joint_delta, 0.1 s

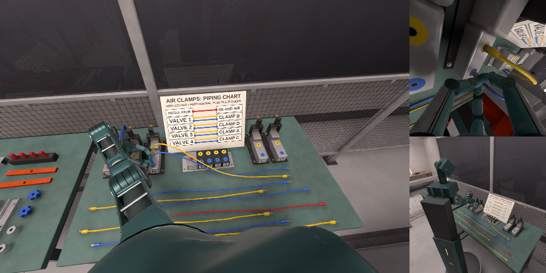R joints -6 51 45 -5 -99 131, 561 -44 84, -41 -59 -69, -42 -55 72, 0, tips 0 1 147, 10 6 151, -10 6 151. Torso joints 711. Base. Head -34 51. Camera 92 -43 750, 52 -35 -78, -56 -83 0

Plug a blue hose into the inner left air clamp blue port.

R501505473503522501536t500520483i465480468m535480467 B500500500
